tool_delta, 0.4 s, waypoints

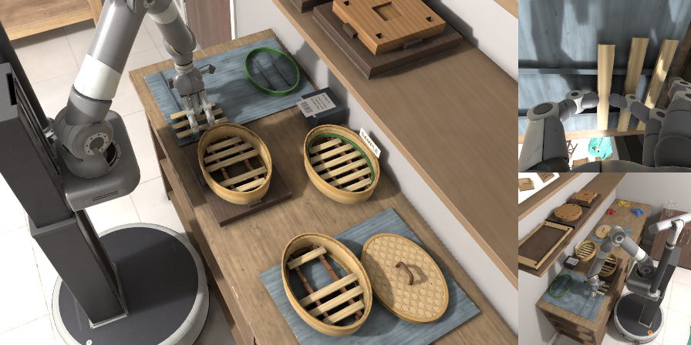R -235 1291 1270, 5 99 -11, 43 -12 -90, 14, tips 0 -21 158, 30 112 167, 0 16 160, -30 110 168. Base. Camera 2134, 0 79 61, 100 0 0

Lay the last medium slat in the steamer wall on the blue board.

R500500498500500500486t500502499i500496502m500497499r500498502 B500500500
